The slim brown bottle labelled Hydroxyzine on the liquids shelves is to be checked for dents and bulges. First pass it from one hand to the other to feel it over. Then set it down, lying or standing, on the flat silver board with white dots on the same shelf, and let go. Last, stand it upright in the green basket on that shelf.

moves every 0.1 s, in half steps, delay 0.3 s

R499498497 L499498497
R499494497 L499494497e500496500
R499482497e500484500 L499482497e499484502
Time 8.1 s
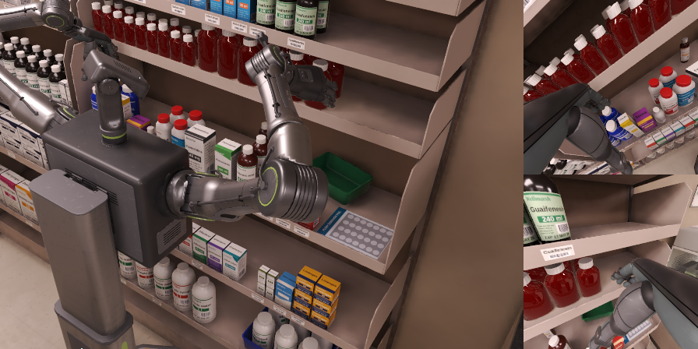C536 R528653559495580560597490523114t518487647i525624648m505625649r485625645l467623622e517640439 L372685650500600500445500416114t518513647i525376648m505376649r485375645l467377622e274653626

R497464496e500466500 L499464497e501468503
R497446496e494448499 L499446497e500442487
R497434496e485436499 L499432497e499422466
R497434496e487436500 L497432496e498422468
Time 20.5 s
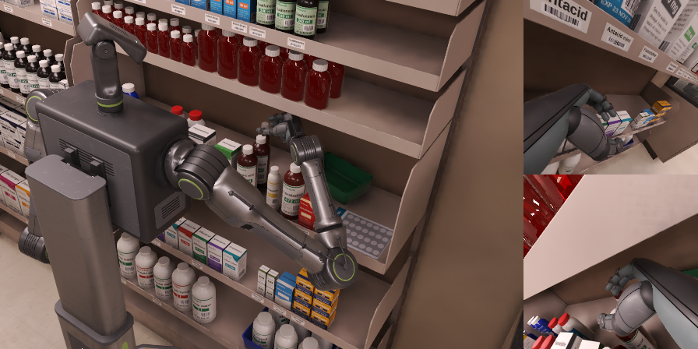C536 R509709609425537554557498582047t518523648i528588649m507589649r488548579l475547571e552748497 L430804608561553441431500428044t518475648i528414649m507413649r488452579l474453571e339783547

R492522503492496489500
hold
hold
hold
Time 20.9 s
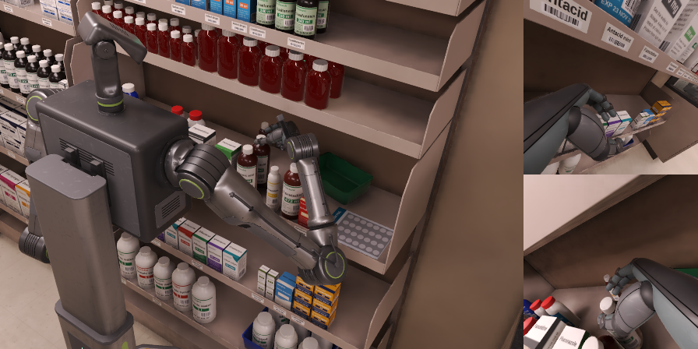C536 R507720611428552546554499584047t518523648i528588649m507589649r488548579l475547571e548754505 L430804608561553441431500428044t518475648i528414649m507413649r488452579l474453571e339783547

hold
hold
hold
R496498500
R495498502
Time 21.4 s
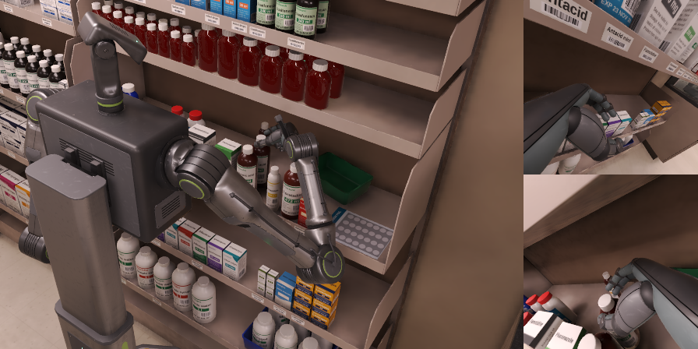C536 R507721611429555544553500585047t518523648i528588649m507589649r488548579l475547571e547755507 L430804608561553441431500428044t518475648i528414649m507413649r488452579l474453571e339783547

hold
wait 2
Rt500501500m500499500
R496498498t500505500i500496500m500496500
Rt500506500m500495500
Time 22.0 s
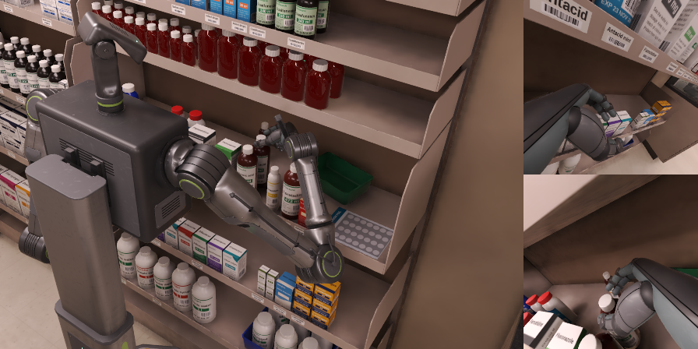C536 R507721611429555544553500585047t518523648i528588649m507589649r488548579l475547571e547755508 L430804608561553441431500428044t518475648i528414649m507413649r488452579l474453571e339783547

Ri500496500m500495500
Rt500504500i500496500m500495500
Rt500504500i500496500m500495500
Rt500504500i500496500m500495500
Rt500504500i500496500m500495500
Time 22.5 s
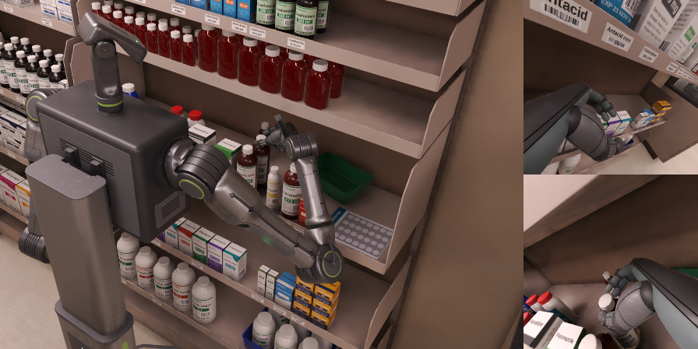C536 R507721611429555544553500585037t518529648i528584649m507583649r488548579l475547571e547755508 L430804608561553441431500428044t518475648i528414649m507413649r488452579l474453571e339783547

Rt500499500i500496500m500495500
Ri500496500m500500499
Rt500503499i500499500m500498499
Rt500510498i500498499m500496498r500500498l500500498
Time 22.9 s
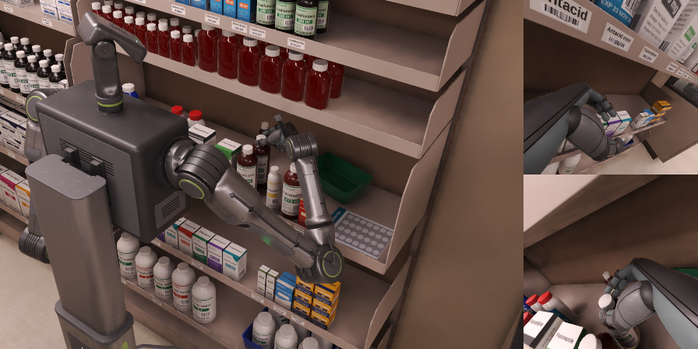C536 R507721611429555545553500585029t518531648i528579649m508578650r488548579l475547571e547755508 L430804608561553441431500428044t518475648i528414649m507413649r488452579l474453571e339783547

Rt500511498i500497499m500495499r500500497l500500497
Ri500496499m500494498r500500496
Rt501510498i499495499m499493498r500500497l501501497
Rt501511498r500501497l501501497
Rt502512497i499494498m499492497r500501497
